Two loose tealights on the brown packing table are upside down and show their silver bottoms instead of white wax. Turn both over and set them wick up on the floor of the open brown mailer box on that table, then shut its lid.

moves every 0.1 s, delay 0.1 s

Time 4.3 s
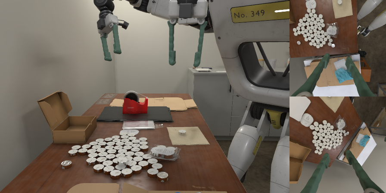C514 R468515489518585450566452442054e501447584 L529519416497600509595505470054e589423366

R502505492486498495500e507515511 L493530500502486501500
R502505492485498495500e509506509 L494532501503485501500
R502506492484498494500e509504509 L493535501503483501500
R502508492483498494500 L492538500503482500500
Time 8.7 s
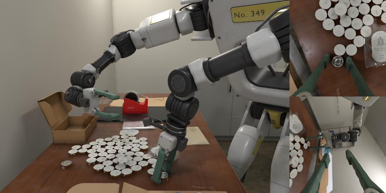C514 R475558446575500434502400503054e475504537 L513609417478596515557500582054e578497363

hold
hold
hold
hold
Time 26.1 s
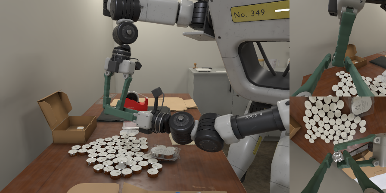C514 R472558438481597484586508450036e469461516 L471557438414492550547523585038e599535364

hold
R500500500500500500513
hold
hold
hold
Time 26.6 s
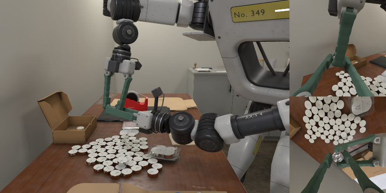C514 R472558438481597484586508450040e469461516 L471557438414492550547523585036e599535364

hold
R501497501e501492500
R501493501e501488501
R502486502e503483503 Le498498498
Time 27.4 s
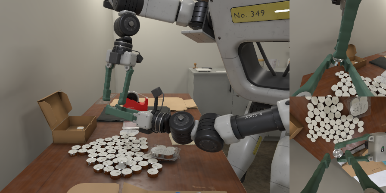C514 R474550439481597484586508450049e470452517 L471557438414492550548518586036e599535364

R502491501 L500500500542504476500
L500500499546504474500
L500500500547504473500
L500501500547505473500
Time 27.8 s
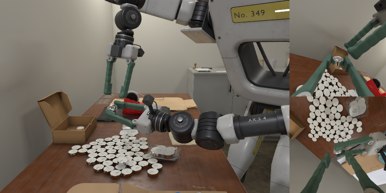C514 R475545440481597484586508450049e472447518 L471557438414492550547452574036e604542367

L500500500547505473500
L500500500547504473500
L500499500547504473500
R500500501 L500500500548505473500
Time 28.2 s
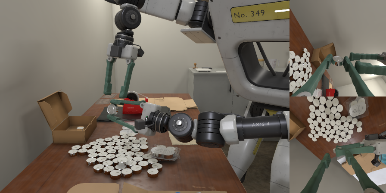C514 R474546440481597484586508450049e472447518 L471557438414492550519403517036e609549373

L500501500548505473500
L500500500547505473500
L500500500547505473500
R500501499 L500500500543504475500
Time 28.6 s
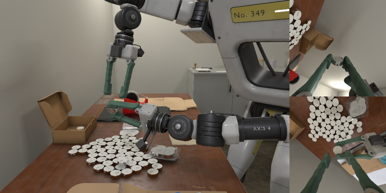C514 R474546440481597484586508450049e472447518 L471557438414491550479417449036e613554382

R499503499 L500500500537504478500e502505515
R498507499 L500499500528503484500e501502507
R498512498 L500500500519502489500e500500499
R497515497 L500500500510501494500
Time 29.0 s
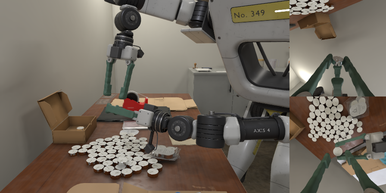C514 R474547440481597484586508450049e471448518 L471557438414492550456466417036e614557389

R497516497 L500500500504500498500
R497515498 L500500500
R497514498
R498511498
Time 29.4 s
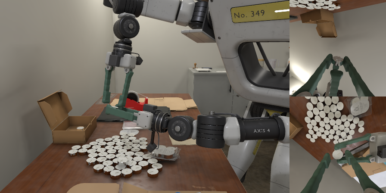C514 R473554438481597484586508450049e470452516 L471557438413491549453477415036e614557389

R499508498
R499505499
hold
hold
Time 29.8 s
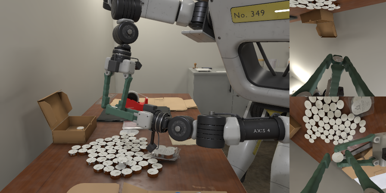C514 R472557438481597484586508450049e470455515 L471557438413491549454477415036e614557389

R500500500500500500481
hold
hold
hold
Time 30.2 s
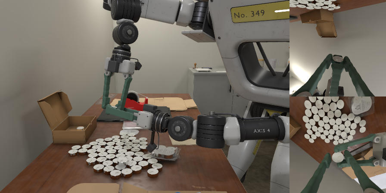C514 R472558438481597484586508450038e470455515 L471557438413491549454477415036e614557389

hold
hold
L500500500500500500518
hold
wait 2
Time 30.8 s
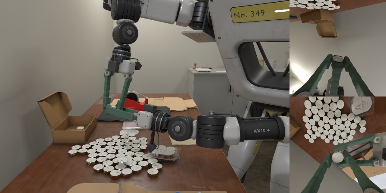C514 R472558438481597484586508450036e470455515 L471557438414491550453477415036e614557389

hold
hold
R500500501 L501500499
R497500502 L505500497
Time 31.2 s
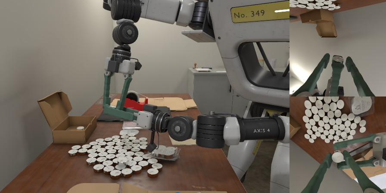C514 R472558438481597484586508450036e470455515 L471557438414491549453477415054e614557389

R491500506500501500500 L511501494
R484502513500503499500e500500516 L521503488
R478505520500506498500e500501523 L528503484
R474509527500510497500 L529503483
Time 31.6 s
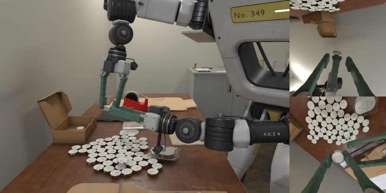C514 R467558442482597484585507448036e470455519 L478558434413492549454477415054e619559386

R471514533501513497500 L525502486
R470516537501515496500 L516501491
R470517537501516496500e502511525 L508501496
R470518537501516496500e503510522
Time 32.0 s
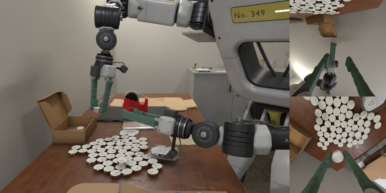C514 R455564456485598489573503432036e470459530 L487559429413492549454477415054e630562382

R470518537501516496500e503509520
R470517537501516496500
R470516538501516497500 L500500500
R471516537501516497500
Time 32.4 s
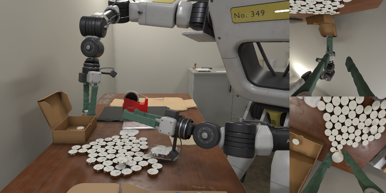C514 R441572472489599493555500416036e471464539 L487559429414491549453477415054e631562382

R471517537501516496500e501507507
R470517537502516496500
R470517536502516497500
R471518537502516497500
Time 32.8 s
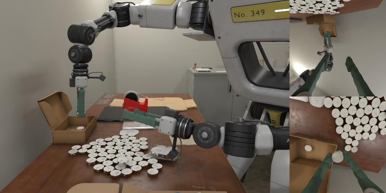C514 R429579488495600497533499406036e472467543 L487559429414491549453477415054e631562381

R472517535502515497500
R477518528501512497500
R484518520501509498500
R492515511
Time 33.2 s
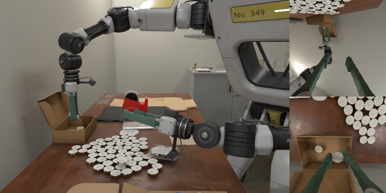C514 R418587502500600499513499401036e471473540 L487559429414491549453477415054e631562382

R497510504
hold
R500501500
R500500500500501500500
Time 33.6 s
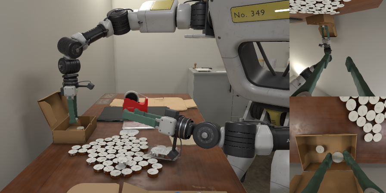C514 R416591504500600500511500401036e471476539 L487559429414491549453477415054e631562382

hold
hold
R499504500
R499509500
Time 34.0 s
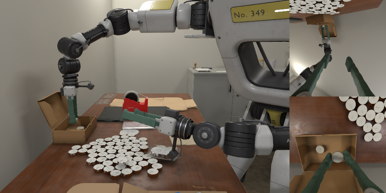C514 R416591504500600500510500400036e471476539 L487559429414491549453477415054e631562382

R498517500500501500500
R498524499500502500500
R499529500
R499528500
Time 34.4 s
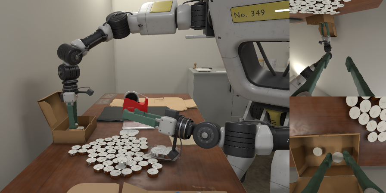C514 R416599504500600500508500400036e470481535 L487559429414491549453477415054e631562381

R500523500
R500517500
R500510500
R500505500500500500515
